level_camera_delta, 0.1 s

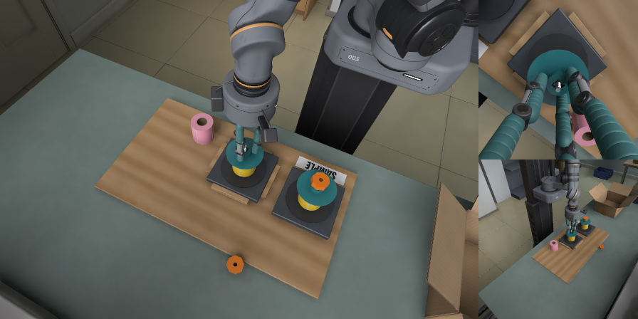R 31 573 383, -1 100 -1, -45 -1 -89, 30. Camera 687, 3 85 52, 100 -3 0

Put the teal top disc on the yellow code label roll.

R500501500500500500514
